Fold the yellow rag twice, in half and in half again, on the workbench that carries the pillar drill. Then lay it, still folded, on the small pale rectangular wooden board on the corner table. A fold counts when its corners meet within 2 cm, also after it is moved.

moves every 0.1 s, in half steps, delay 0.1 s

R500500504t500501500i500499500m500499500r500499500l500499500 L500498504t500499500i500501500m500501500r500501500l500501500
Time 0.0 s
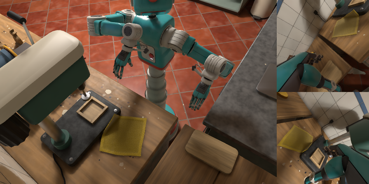C555 R476664392500600500439500420063t510492581i514569582m503570583r492570580l481569568e447641439 L545681364500600500560500580063t510508581i514431582m503430583r492430580l481431568e581681407

R492504512500498500500t500506501i500497501m500498500r500497500l500498501 L494512506500496500500t500495501i500503501r500504500l500503501
R477510526500494500500t500521503i500489503m500493501r500495500l500497502e474496523 L486536510500488500500t500477503i500512503m500508501r500506500l500504502
R463518537500490500500t500504500i500495500m500495500r500495500e457500537 L468554515498480500500t500494500i500506500m500505500r500505500l500505503
R455526547500488500500t500499500i500498500m500501500r500495500l500497502 L448560521498476500500t500499499m500505500r500505500l500505503
R453538551500486500500t500507500i500498500m500499500l500496502 L428552523500474500500i500501498m500504499r500505500l500506502
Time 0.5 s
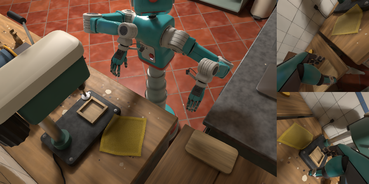C555 R471667397500600500444500417049t510504583i514561584m503564583r492564580l481566569e441641444 L541689366500600500552500585047t510495583i514440584m503436583r492436580l481436570e581685410

R451548551500486500500t500501499i500498499m500494500r500495500l500496502 L414538520500476500500t500499499i500502499m500504499r500505500
R455556547500486500500t500505499i500492499m500489500r500495500l500496502 L406526516500480500500t500496500i500505500m500505500r500505500l500504501
R459564543500486500500t500499500i500501500m500500499r500498500l500498501 L404520512500482502500t500495500i500506500m500505500r500505500l500503500
R469564535500488500500t501517497i500492499m500496499r500495500l500495501 L406516510500484502500t500495500m500505500r500505500l500503500
R477558530500492500500t500501500i500497500m500495500r500495500l500495500 L408516508500484500500m500501500r500504500l500503500e405348424
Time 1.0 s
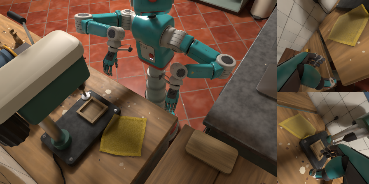C555 R459681408500600500454500411042t510506583i514558583m503560583r492559580l481560572e427651458 L517698370500600500535500594040t510494582i514445583m503443582r492444580l482444572e578671399

R486540520500494500500t500500499i500499499m500495500r500495500l500495500 L408516508500486500500t501484498i500509500m500504500
Rt500497500i500499500r500497500 L406518508500488502500t500499500i500501500m500501500r500502500
R500502504t500499500m500497500 L410522506500488502500t500491499i500506500m500504500r500501500
L416526504500488502500t499505500i500497500m500502500
Rm500498500 L426530505500490502500t500504500i500498500
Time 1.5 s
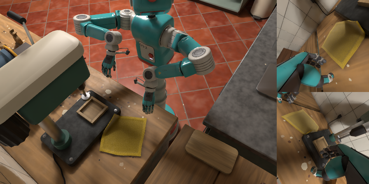C555 R457688411500600500458500409032t510510582i514553583m503553583r492553580l481554572e424657463 L494704371501600500524500597025t510485582i514451583m503447582r492448580l481446572e549645384

L436534503500494502500
L448534501500494500500
L460530499e454538491
L476520500e480542490
hold
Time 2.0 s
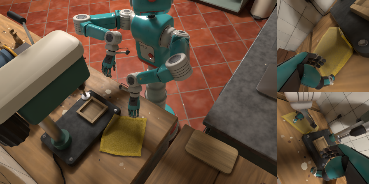C555 R457688412500600500458500409032t510510582i514552583m503552583r492553580l481554572e424656463 L479712371501600501518499598031t510490582i514448583m503448582r492448580l481446572e529649382

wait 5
L502498502
hold
hold
L518498498496508502500
L532500493492516502500
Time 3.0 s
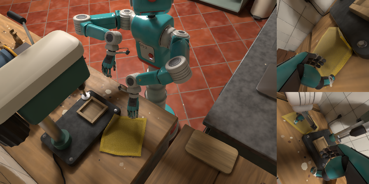C555 R457688411500600500458500409032t510510582i514552583m503552583r492553580l481554572e424656463 L478713370500600500518500598032t510490582i514448583m503448582r492448580l481446572e529652381

L540504491492520502500
L540506491492522504500e544500501
L538512491492522504500e540498503
L534518491494520502500e532506503
L522524494496512502500e510508500
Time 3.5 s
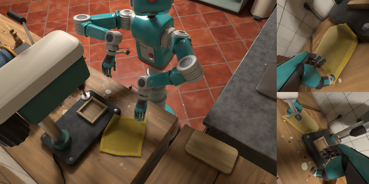C555 R457688411500600500458500409032t510510582i514552583m503552583r492553580l481554572e424657463 L487714367497600494535507593032t510490582i514448583m503448582r492448580l481446572e540652381

L510526500e490506498
L502518504
hold
hold
R502498504
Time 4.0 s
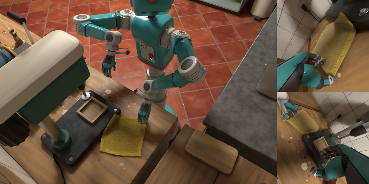C555 R457688411500600500458500409032t510510582i514552583m503552583r492553580l481554572e424657463 L490719367496600492540509591032t510490582i514448583m503448582r492448580l481446572e541653381

hold
L502502502
L502506504
L502510506500500498500
L502510506
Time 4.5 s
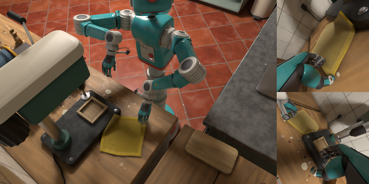C555 R457688412500600500458500409032t510510582i514552583m503552583r492553580l481554572e424657463 L490720367496600492540509591032t510490582i514448583m503448582r492448580l481446572e541654381

L502510504
L502510502
L502510502
L500510502
L500512502
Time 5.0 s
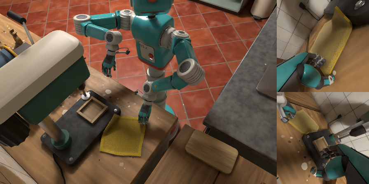C555 R457688412500600500458500409032t510510582i514552583m503552583r492553580l481554572e424657463 L491723367497600492540509591032t510490582i514448583m503448582r492448580l481446572e540655380

L502498502
L502498502
hold
hold
hold
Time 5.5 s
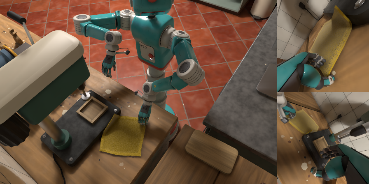C555 R457688411500600500458500409032t510510582i514552583m503552583r492553580l481554572e424657463 L490723367497600492540508591032t510490582i514448583m503448582r492448580l481446572e540656380

hold
hold
L512500502498508500500
L530502503498518500500t500501501
L546502503500528500500
L556502503500532500500
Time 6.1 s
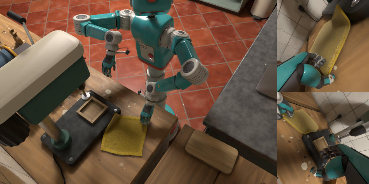C555 R457688412500600500458500409032t510510582i514552583m503552583r492553580l481554572e424657463 L494723367496600492547509588030t512488582i514448583m503448582r492448580l481446572e544656380

L562504503500534500500t497504500
L566504501500534500500t496505500
L566504501500532500500t495506500
L564504501498530500500t494507500
L558504501498528500500t494508500
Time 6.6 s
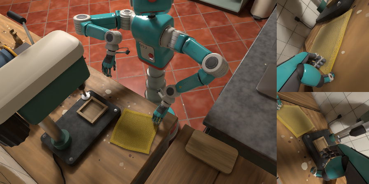C555 R457688412500600500458500409032t510510582i514552583m503552583r492553580l481554572e424657463 L509723367494600494571509570028t513486582i514448583m503448582r492448580l481446572e565657388

L554504501500524500500t494510500
L540504501500516500500t494511500
Lt494511501
Lt494511501m500499501
hold
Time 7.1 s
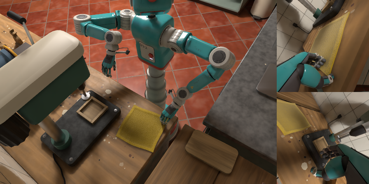C555 R457688412500600500458500409032t510510582i514552583m503552583r492553580l481554572e424657463 L517723367492600495580509559030t510488582i514448583m503448582r492448580l481446572e572655394

Lt495510500
R506502496500498500500 L506502502
R514514482496492502500 L506492502t497509499m500500499
R523528468494486504500 L504482500t498507499
R527538461494482502500 L500474502498496500500t502498500
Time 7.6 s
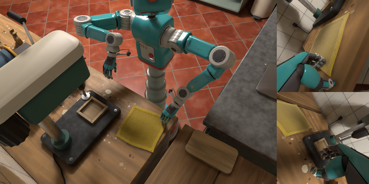C555 R459690409499600499461498408032t510510582i514552583m503552583r492553580l481554572e424657461 L518722367493600495580509559040t506497582i514448583m503448583r492448580l481446572e572654394

R531542457494480502500 L496474506498492500500t504493500
R537546453492480502500 L494480506500486500500t504493500e490482498
R541550451492482502500 L494488506500480500500
R547554451494486502500 L492492506500478498500
R551554453496490502500 L494496506500480498500
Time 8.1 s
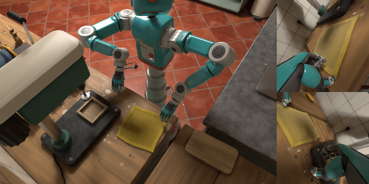C555 R468702396498600493477493403032t510510582i514552583m503552583r492553580l481554572e429665450 L517718367494600494572509568033t510491582i514448583m503448582r492448580l481446572e571650395

R555550457 L496506506500486500500
R555548461 L498514504500492500500
R543546471 L500516504500496500500
R526544483 L502516504
R512538494 L502514504
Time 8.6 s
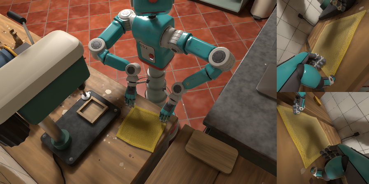C555 R481716385498600492480491402032t510510582i514552583m503552583r492553580l481554572e441674438 L516721368495600494566508575033t510491582i514448583m503448582r492448580l481446572e571654393

R504532502 L502514504
R500526504 L502512504
R498518504 L502508502
R498510504 L502506502
hold
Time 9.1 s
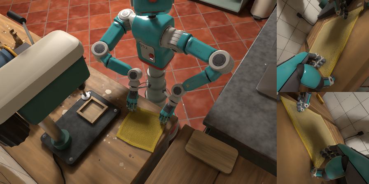C555 R482723385498600491480491402032t510510582i514552583m503552583r492553580l481554572e443679437 L515723368495600494566508575033t510491581i514448583m503448582r492448580l481446572e572658393

R500500500 Lt500499501
R500500500 Lt501499501
Rt500502500i500498500m500498500r500498500l500497500 Lt501498501i500502500m500502501r500502500l500502500
R498500500t500505500m500499500r500494500l500494500 L502504502t501496500m500501500r500506500l500506500
R498502498500500498500t501512498i500494499m500497499r500494500 L500502500498500502500t501489499i500506500m500502500
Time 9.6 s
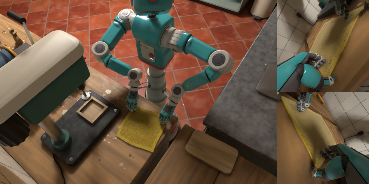C555 R482723384498600492480491402031t510510582i514551583m503551583r492551580l481552572e444679437 L515723368495600494566508575032t510491582i514449583m503448583r492449580l481447572e571658393

R498502496t501519495i500491498m500495499r500495500l500496500 L498500498t501482497i500509499m500504499r500504500
R498500496t502522493i500488497m500493499r500497500l500497500 L496500498t502477494i500511498m500506499r500502500l501502500
R498498496498500500500t502516494i500490498m500494499r500496500l500496500 L496500498t502482494i499511497m500507499r500504500l501504500
R498500498t501509497i500492498m500495499r500496500l500495500 L498500500t501489496i499510497m500506499r500505500l500506500
R498500498t501507498i499492499m500495500r500496500l501495500 L498498500m500505500r500505500l500506500
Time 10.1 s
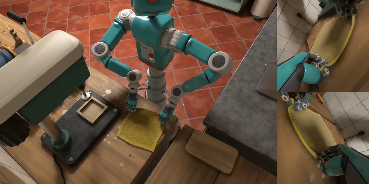C555 R481723382499600491480491402003t511529578i514542581m503544581r492544580l481545572e444679437 L514724366494600493566509575003t511470578i514458581m503456581r492456580l482454572e571659392

R498500498i499492498r500496500 L498498500t500493498i500509498m500504500r500504500
R498502496t501509496i500491497m500495499r500496500l500497500 L498500498t501492497m500504500r500503500l500503500
R498502496t501510496i500491497m500495499l500497500 L498500498t501491496i500510497m500504499r500503500l500503500
R498502496t501511495r500498500 L498502498t501490496i500510497m500504499r500503500l500503500
Rm500495499l500498500 L498502498t501489495m500504499
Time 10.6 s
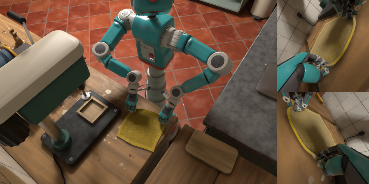C555 R481723381499600491480491402001t511529579i514540582m503541582r492538580l482539572e444679436 L514724365494600493566509575001t512471579i514460582m503459582r492462580l482461572e570659391

Rt501512495i499490497r500498500l500498500 L498500500i499510497m500504499r500502500l500502500
Rm500495498 Li499511496m500504499r500502500
Rr500498500 Lt501488494m500505499
Rt501513494i500489496m501494498l500499500 Lt501487494l500501500
Rl500499500 Li500511496r500501500l500501500
Rr500499500l500499500
R500504500t501514493l500499500 Lm501505498r500501500l500501500
Rm500494498r500499500 L502502502i500512495
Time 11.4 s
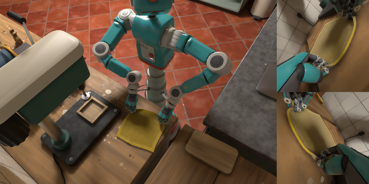C555 R481723381499600491480491402001t511529580i514539583m503540582r492535580l482536572e445679436 L513723365494600493566509575000t511471580i513461583m502461582r492465580l482464572e569659391

Lt501486493r500501500
R500502506502502500500 L502500504502502500500
R506498516504506500500 L506496508504508496500
R513494528508512498500m501493497 L512490512506514494500
R521488538512516498500i500488495r500499500l500499500 L518486518508516492500
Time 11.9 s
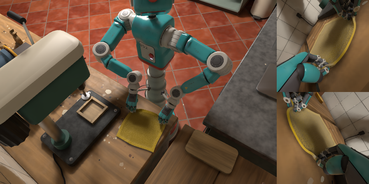C555 R481723381498600492479492403001t511529580i513539583m502540583r492535581l482536572e445678436 L514723365495600494567508573001t512471580i514461583m503461582r492466581l481465572e569658391

R525486545512516498500 L520484522508516490500
R529490547512516496500 L523488526508516490500r500501500
R529494545512514494500t501515493 L523492526508514490500
R527496537510510496500 L522494522508510492500
R519498526508506498500 L516496518m500505498
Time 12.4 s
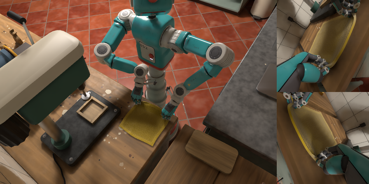C555 R488721392501600503465503406001t511529580i515539583m503540583r492534581l482535572e447678434 L519721370502600502577497563000t512471580i514461583m503461582r492467581l481465572e567647393

R510498516504504498500t501515492 L508498512502502498500l500501500
hold
L502498504500500498500
hold
hold
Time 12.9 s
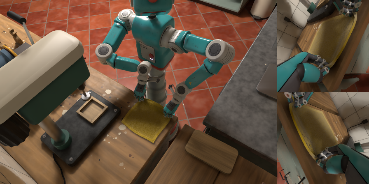C555 R491721395503600507462507408001t511529580i515539583m503540583r492534581l482535572e449679433 L521720372505600505579493561000t512471580i514461583m503462582r492467580l481466572e567644394

hold
L500500504
L498500504
hold
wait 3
Le512514502
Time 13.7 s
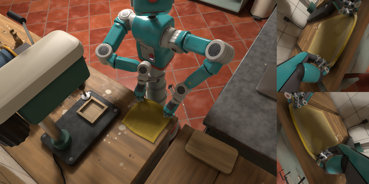C555 R491721395503600507462507408001t511529580i515539583m503540583r492534581l482535572e449679433 L521721372505600505579493561000t512471580i514461583m503462582r492467580l481466572e567645394

Le522522506
Le522526506
Le522526506
Le522530508
Le524532510
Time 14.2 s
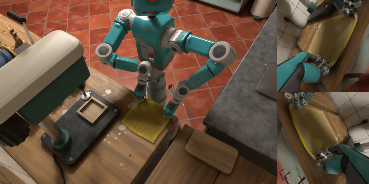C555 R491721395503600507462507408001t511529580i515539583m503540583r492534581l482535572e449678433 L521721372505600505579493561000t512471580i514461583m503462582r492467580l481466572e572650395

Le522530510
Le516530508
Le516526508
R498492502 L500494504e510522506
R492476496500496500500 L494478498500498500500e506510504
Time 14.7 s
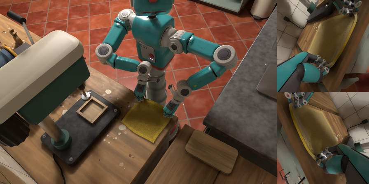C555 R491721395503600507462507408001t511529580i515539583m503540583r492534581l482535572e449679433 L521721372505600505579493561000t512471580i514461583m503462582r492467580l481466572e576657398

R486460490502494500500 L488462492500496498500e502504500
R478456482 L482456484500496496500
R473458473504498498500 L476458476502496494500
R467462463510498496500 L471462467508498492500
R461470457514500494500 L465470463512498486500e449620461
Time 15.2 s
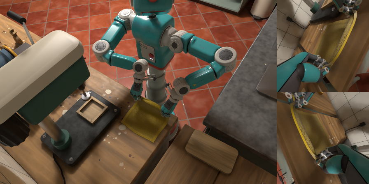C555 R487712391503600509465509407001t511529580i515539583m503540583r492534581l482535572e446673434 L517712368508600505577491564000t512471580i515461583m503462582r492467580l481466572e576662397

R457482453516500494500 L461482459516500482500e417610452
R455496453518500492500 L455494459516502480500
R455512455518500492500 L457512461516502480500
R461522459516500494500 L463522465514500480500t500485493
R467528465516500496500 L469528471512500482500
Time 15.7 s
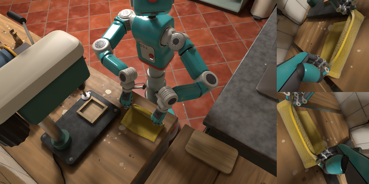C555 R476709378509597524466526409001t511529580i515539583m503540583r492534581l482535572e449670432 L507709357522596519574471561000t512472580i515461583m503462582r492467580l481466572e557684387

R473528471514500496500 L474530477510500486500m500505498
R478528480510500496500 L482528484508500488500i499513495
R484524488506500496500t501514493i498489496m500493498 L488522490506500492500i499512495
R490514500504500498500t500508496i498494497m500496498r500503500l500503500 L494512496t499492496i498508497m500502499r500497500l500497500
Rt499497500i499500499m500501499r500507500l499506500 Lt497503500i498501499m500497500r500493500l500493500
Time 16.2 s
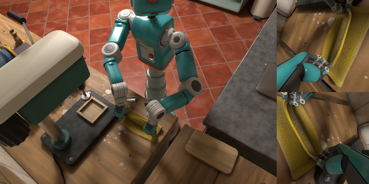C555 R469717370513593535468537413000t511529581i514538583m503539583r492534581l482535572e461673427 L501717351534590528570456557000t513472580i516461583m502463582r492467580l481466572e543686383

R500498508t499491501i500504500m500503500r500509500l500507500 Lt497509502i499497500m500494501l501494500
Rt499490502i500504501 Lt497509502i500496500r500493500l500494500
Ri500504501m500502501l500504500 Lt498508501l500495500
Rt500497500i500501500l500503500 Lt499503500l500497500
hold
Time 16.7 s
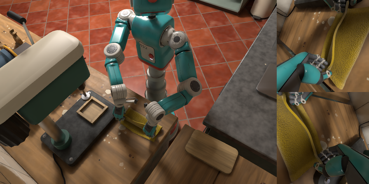C555 R469717370513593536468538413013t510519582i514542583m503542583r492543580l481542572e461672427 L501717350533590528570456557013t510481582i514457583m502457583r492458580l482457572e543686383

R500496508t500498500i500502500m500502500r500502500l501503500 L498496504t500502500i500498500m500498500r500497500l500497500
R496494504 L496494500
R494490500t500496500i500505500m500504499r500504500l500504500 L494490496t500504500i500496500m500495500r500495500l500495500
R494488498t500497500 L494486494r500497500
R496484500498500500500t500496500i500504500m500505500r500504500l500504500 L496482496t501504500i500496500m500496500r500496500l500496500
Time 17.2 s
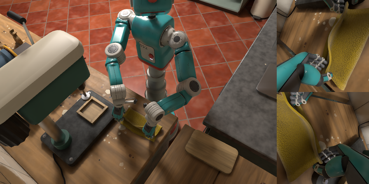C555 R468716369513593536468538413018t510516582i514545583m503545583r492545581l482547572e464672426 L500716350533590528570456557019t509484582i514455583m502455583r492454580l482453572e541685383

R498476506494500502500r500503500l500503500 L498474500496504504500
R500468512488500504500t500496500i500503500m500504500r500504500l500504500 L500468506492512510500t500503500i500497500m500497500r500497500l500497500
R502460518480500508500 L502464510488518516500t500502500
R504452524474500509500t500497500i500503500m500502500r500503500l500502500 L506468512486524520500t500502500
R505448542474500509500l500501500 L508478512486526522500r500499500
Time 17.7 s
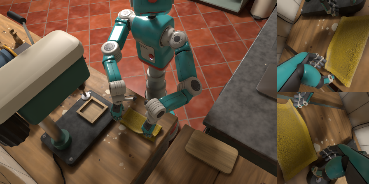C555 R467710368510596528467529410029t510511582i514550583m503551582r492551581l482552572e457669428 L499710349529593521576464554029t510488582i514450583m502449583r492449580l482448572e543684383

R503450562478498508500m500501500l500501500 L508490510488528522500i500499500m500499500l500499500
R494454578482498506500l500501500 L510500510490528522500t500501500
R484456588486498504500t500499500i500501500m500502500r500501500l500502500 L512506510490530520500r500499500
R476452592490496504500e437488563 L514510510492530520500
R468448589492494504500t500497500i500503500m500503500r500503500l500503500 L514512508494530520500
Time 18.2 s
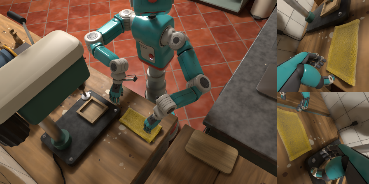C555 R466697383503600509466509406033t510510582i514552583m503553582r492553581l482554572e437663440 L501708350514599505593485535031t510490582i514449583m502448583r492448580l482447572e553685385

R462446585492494502500 L516512508496532520500
R460446581494496502500t500496500i500504500m500503500r500504500l500503500 L516512508498532520500
R456448577496496502500 L514512506498532520500
R453450571496494502500t500496500i500504500m500504500r500504500l500502499 L512512502498532520500
R451452567l500502499 L508512500500532520500
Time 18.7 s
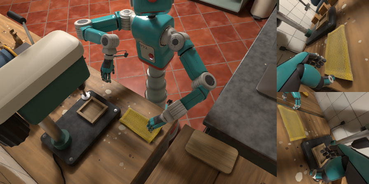C555 R456684404501600502469502405041t510505582i514557583m503556582r492557581l481559572e425659459 L505711351496600500600504507032t510490582i514449583m502448583r492448580l482447572e559687389

R451454561498496502500t500496500i500504500m500504500r500504500l500503499 L506510500502532520500
R451458553498494500500 L508508500502532518500
R459466541 L508508500502532518500
R478482524500498500500l500502499 L506508500504532518500
R492494510 L506508498504534518500
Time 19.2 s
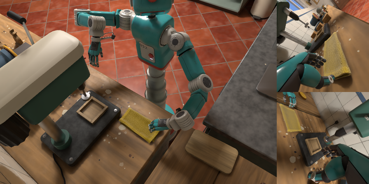C555 R443673418500600500474500404050t509501582i514561583m503561582r492562581l482562571e421657479 L506714351479598505595522479032t510490582i514449583m502448583r492448580l482447572e555689388

L506508498506534518500
L504506500506530514500
L502502504504516508500
hold
hold
